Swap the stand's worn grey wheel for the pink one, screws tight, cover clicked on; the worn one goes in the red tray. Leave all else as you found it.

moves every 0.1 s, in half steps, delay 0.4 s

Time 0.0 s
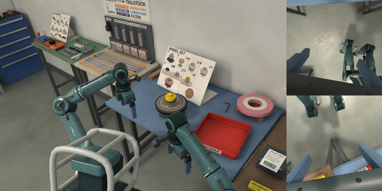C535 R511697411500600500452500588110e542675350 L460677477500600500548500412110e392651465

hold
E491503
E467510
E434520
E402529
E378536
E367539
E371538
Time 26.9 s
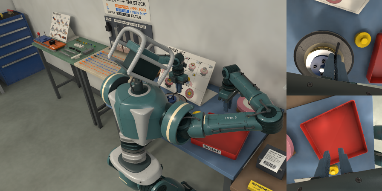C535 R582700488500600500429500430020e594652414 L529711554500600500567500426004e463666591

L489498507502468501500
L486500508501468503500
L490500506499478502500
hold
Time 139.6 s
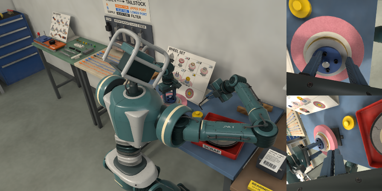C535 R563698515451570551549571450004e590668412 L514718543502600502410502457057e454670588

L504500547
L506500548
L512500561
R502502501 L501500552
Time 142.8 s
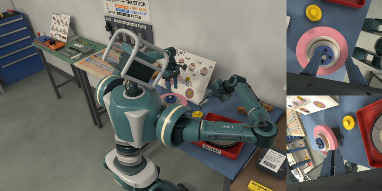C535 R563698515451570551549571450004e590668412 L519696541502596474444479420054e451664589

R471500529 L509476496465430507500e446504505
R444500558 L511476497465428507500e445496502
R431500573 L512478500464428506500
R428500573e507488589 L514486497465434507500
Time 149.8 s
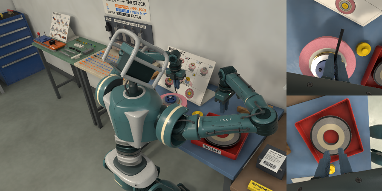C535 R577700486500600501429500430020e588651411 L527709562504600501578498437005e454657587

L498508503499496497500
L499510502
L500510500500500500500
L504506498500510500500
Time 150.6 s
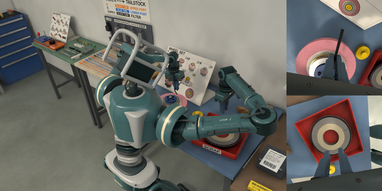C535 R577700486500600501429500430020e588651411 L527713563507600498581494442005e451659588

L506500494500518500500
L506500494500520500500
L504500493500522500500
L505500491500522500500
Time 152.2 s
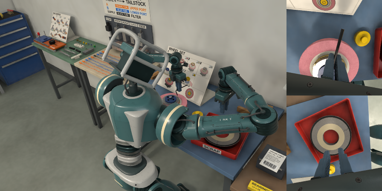C535 R577700486500600501429500430020e588651411 L530713559505600495544494411005e457660587

hold
hold
L503500495501514498500
L503500490501528498500
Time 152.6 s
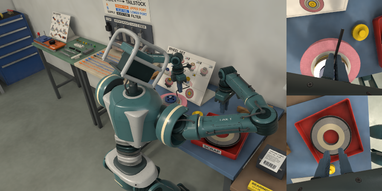C535 R577700486500600501429500430020e588651411 L531713557504600495532494405005e458661587

L503502488500532500500e509496496
L501502487500528500500
L501500491498516499500
hold
hold
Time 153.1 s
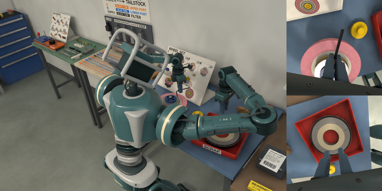C535 R577700486500600501429500430020e588651411 L532713556504600495521494402005e459661586

L500500496500514500500
L500500488500528500500
L499502486500532500500
L498502487500530500500
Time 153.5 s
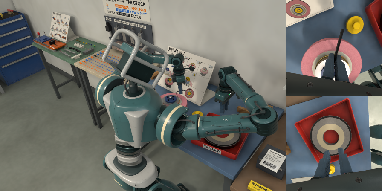C535 R577700486500600501429500430020e588651411 L532713554503600494508493401005e460661586

L500500493500518500500
hold
hold
hold
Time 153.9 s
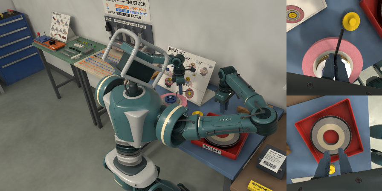C535 R577700486500600501429500430020e588651411 L532714551502600493488493401005e461662586

L498500496500512500500
L497500489500526500500
L497500486500532500500
L496500488500530500500
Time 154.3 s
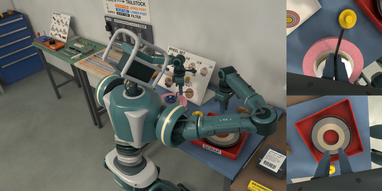C535 R577700486500600501429500430020e588651411 L532713551501600493483493402005e462662585

L498500492500518500500
L499500497
hold
hold
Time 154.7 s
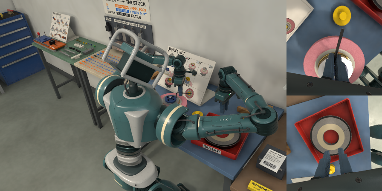C535 R577700486500600501429500430020e588651411 L531714549500600493465493407005e462662585

L497500493500514500500e504492498
L495500490500528500500
L493500489501532498500
L493500489500528500500
L494500494500516500500
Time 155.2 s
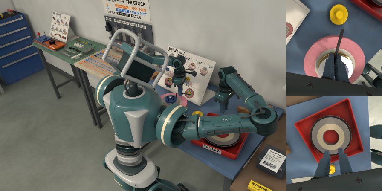C535 R577700486500600501429500430020e588651411 L531714548499600493460493408005e463662585

L499500497500506500500
L500500500
hold
L500500500500502500500
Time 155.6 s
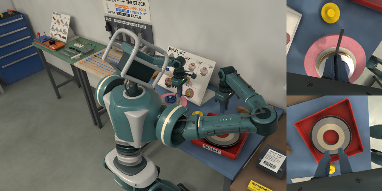C535 R577700486500600501429500430020e588651411 L529714545498600494440494420005e463662585

L496500495500514500500
L493500491500526500500
L491500492500530500500
L491500492500528500500
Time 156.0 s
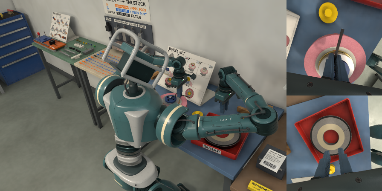C535 R577700486500600501429500430020e588651411 L529714545498600494439494421005e463662585

L494500494500518500500
hold
hold
hold
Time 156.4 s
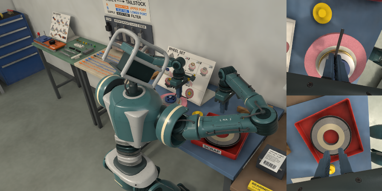C535 R577700486500600501429500430020e588651411 L528714544497600494425494434005e464663585

L502502504500492500500
L504500505500486500500
L502496504498490499500
L502490501
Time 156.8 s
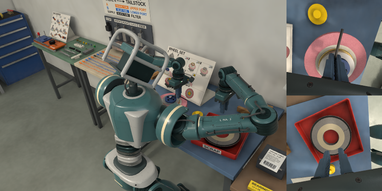C535 R577700486500600501429500430020e588651411 L527713543496600495422494438004e464663585

L500484500
L502482501502498501500
L505486503502488501500
L507494504500480500500e498486499
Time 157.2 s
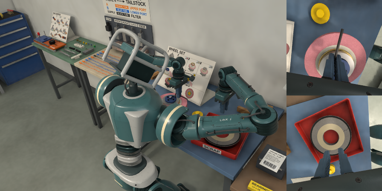C535 R577700486500600501429500430020e588651411 L528713544497600494426493433004e464663585

L505498503498486499500e495492501
L502498504500494500500
hold
hold
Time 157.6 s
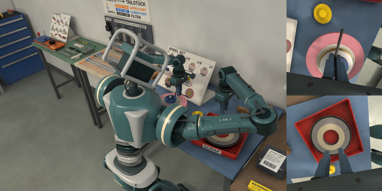C535 R577700486500600501429500430020e588651411 L528710544497600494432494427004e464660584

L501504498503496499500
L503506499504492500500
L504506500506492501500
L504506500507492500500
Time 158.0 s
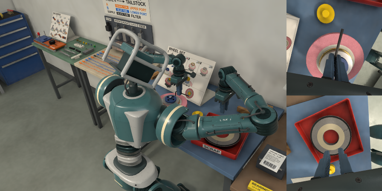C535 R577700486500600501429500430020e588651411 L529710545497600494434494425004e464660584

L503506499
L501504498503500499500
L499504497502504501500
L497502498500506500500
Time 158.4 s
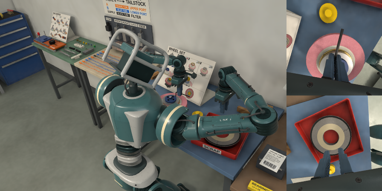C535 R577700486500600501429500430020e588651411 L529711545497600498438496421004e465659584

L497502498500506500500
L498502499500506500500
L499502497500506500500
L499502497500506500500
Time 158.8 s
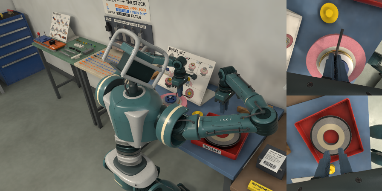C535 R577700486500600501429500430020e588651411 L530712544497600500438498422004e466659583

L498502499500506500500
L497502498500506500500
L497502498500506500500
L499502497500506500500
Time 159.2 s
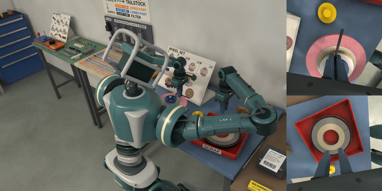C535 R577700486500600501429500430020e588651411 L529712544498600500434498425004e466660584

hold
L502500501
hold
L499500502
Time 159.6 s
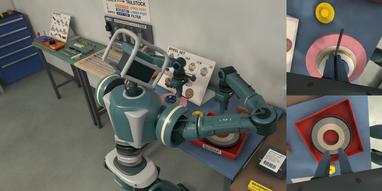C535 R577700486500600501429500430020e588651411 L529713543497600500430498428004e466660584

L497500501
hold
L499498497
hold
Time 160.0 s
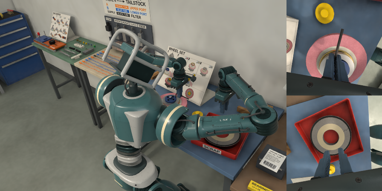C535 R577700486500600501429500430020e588651411 L529713544497600500430498429004e466660584

L501500498
hold
L501500498
hold
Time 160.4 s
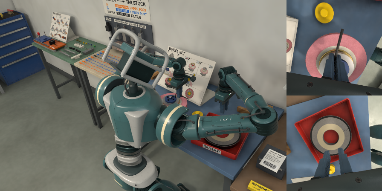C535 R577700486500600501429500430020e588651411 L528713543497600500430498429004e465660584

hold
hold
L502500501
hold
L501500503
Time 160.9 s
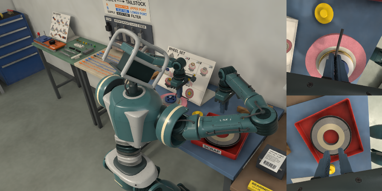C535 R577700486500600501429500430020e588651411 L529713543497600500430498429004e466660584

hold
L501500503500498500500
L501500503500494500500
L501502503500494500500
L502502501500494500500
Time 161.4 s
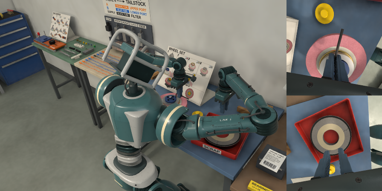C535 R577700486500600501429500430020e588651411 L529713543497600500430498429004e466660584

L502500501500494500500
L502500501500494500500
L502500504500494500500
L502500504500494500500
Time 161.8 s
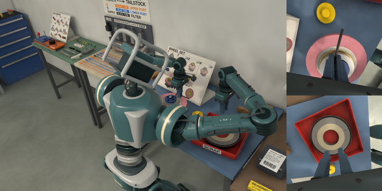C535 R577700486500600501429500430020e588651411 L529713544497600500433498426004e466660584

L502502501500494500500
L502502501500494500500
L501500503500494500500
hold
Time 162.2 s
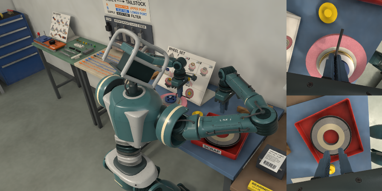C535 R577700486500600501429500430020e588651411 L530713545497600500437498423004e466660584

L499500497500506500500
L495500492500516500500
L493500491500520500500
L494500494500520500500
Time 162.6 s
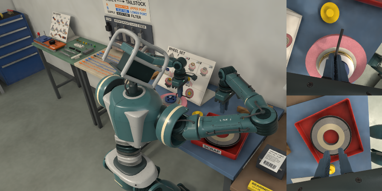C535 R577700486500600501429500430020e588651411 L530713545497600499440498420004e466661584

L493500496500518500500
L493500496500518500500
L494500494500520500500
L492500493500522500500e497494501
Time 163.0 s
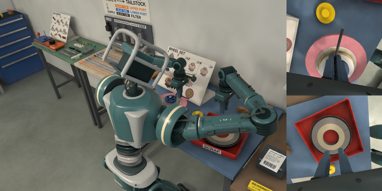C535 R577700486500600501429500430020e588651411 L529713544497600500431498428004e466661584

L491500492500522500500
L491500495500520500500
L497500498500512500500
hold
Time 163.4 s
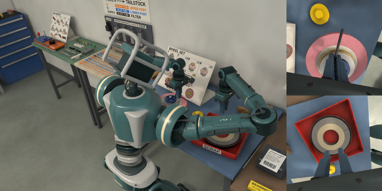C535 R577700486500600501429500430020e588651411 L527713542497600500421498439004e465661584

hold
L493500496500514500500
L488500493500528500500
L487502494500532500500
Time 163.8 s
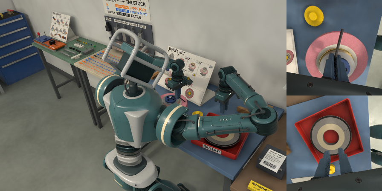C535 R577700486500600501429500430020e588651411 L526713542497600501414498449004e465661584

L489502496498530499500
L492502498498518499500
hold
hold
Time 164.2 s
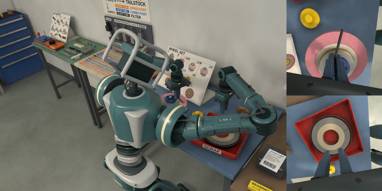C535 R577700486500600501429500430020e588651411 L524713540497600501407498464004e464661584

hold
L494500499499514502500
L488500497500528500500
L486502496500530500500
L486502496500528500500
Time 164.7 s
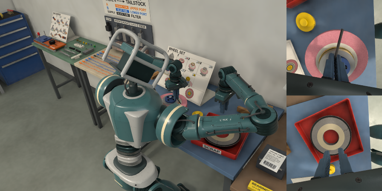C535 R577700486500600501429500430020e588651411 L523714540498600501404498472004e463662585

L491502499500518500500
hold
hold
hold
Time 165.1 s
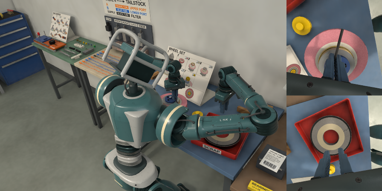C535 R577700486500600501429500430020e588651411 L521714540498600502401498490004e462662585

L493502500499514502500e495492501
L487502499499528502500
L484502500500530500500
L486502501500528500500
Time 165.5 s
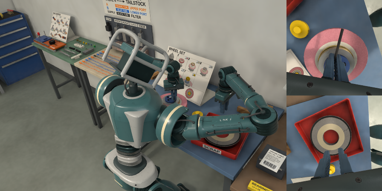C535 R577700486500600501429500430020e588651411 L520714540498600502400498496004e462662586

L492502502500518500500
hold
hold
L495502501497514501500
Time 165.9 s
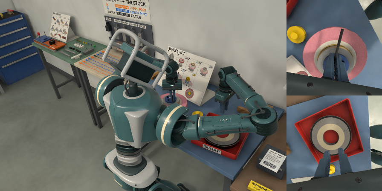C535 R577700486500600501429500430020e588651411 L517714540498600503401498514004e460662586

L489502503497526501500
L485502505500530500500
L485502505500530500500
L491502504500518500500
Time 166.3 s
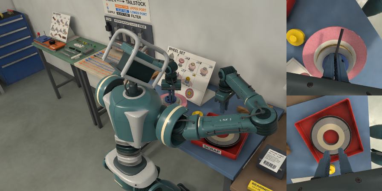C535 R577700486500600501429500430020e588651411 L516714540498600502403498524004e459662587

hold
hold
L492502505501510503500
L487502506501522503500
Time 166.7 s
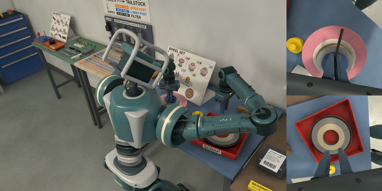C535 R577700486500600501429500430020e588651411 L514714541500600502410499543004e456663587

L486502508499526502500
L487502511499524502500
L489502510502514501500
hold
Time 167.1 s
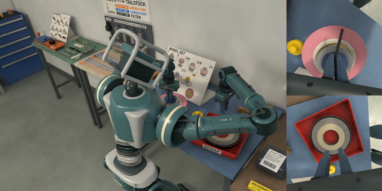C535 R577700486500600501429500430020e588651411 L514714541499600503413498549004e456663588

hold
hold
L492502509501508503500
L488502512501520503500
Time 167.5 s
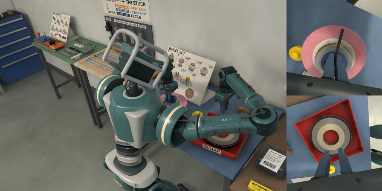C535 R577700486500600501429500430020e588651411 L512714542501600502421499562004e453664588

L487502513502524501500
L487500513502524501500e487496502
L490500508501514503500e493490500
Le501496498
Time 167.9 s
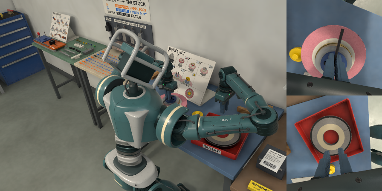C535 R577700486500600501429500430020e588651411 L511714542500600502425499566005e452664588

L498502503
L498502503502498501500
hold
L498500503502500501500
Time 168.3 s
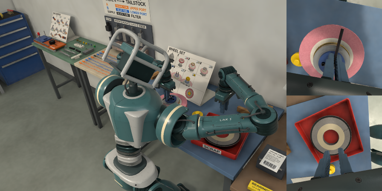C535 R577700486500600501429500430020e588651411 L510714544500600502436498576005e450663589

L496500507500512500500
L493500512500524500500
L491500515500530500500
L492500514502528501500
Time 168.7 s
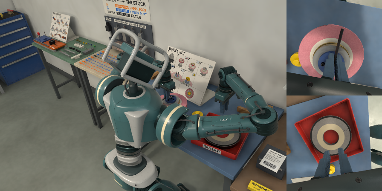C535 R577700486500600501429500430020e588651411 L509714544500600503436498577005e450664589

L497500510502518501500
L501500503500506500500
L500500500
hold
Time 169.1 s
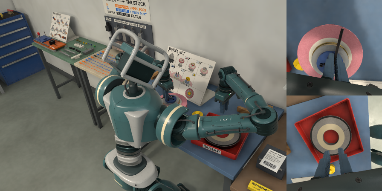C535 R577700486500600501429500430020e588651411 L508714546500600503451498587005e447664590

L500500500500498500500
L502500497500492500500
L503500495500486500500
L502492497500490500500
L501484498500496500500
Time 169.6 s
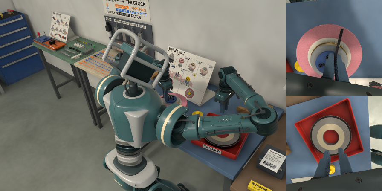C535 R577700486500600501429500430020e588651411 L508714547500600503455498589005e446665590

L504482498500490500500
L509486496500480500500
L516492493500464500500
L520496491502450501500e525486494
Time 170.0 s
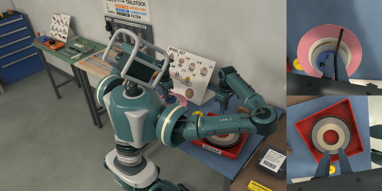C535 R577700486500600501429500430020e588651411 L508713546500600503449498586005e447664590

L522500490502444501500
L523500488500444500500
L522500490500444500500
L522500490500444500500
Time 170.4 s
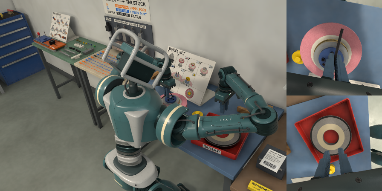C535 R577700486500600501429500430020e588651411 L511710545500600503432498573005e450663589

L523500488500442500500
L521500489500444500500
L520500491500448500500
L519500492500454500500e520488491
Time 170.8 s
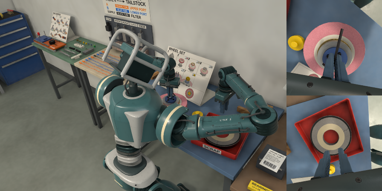C535 R577700486500600501429500430020e588651411 L516710542498600503407497538005e456661587

L510500495500472500500
L504500498
hold
hold
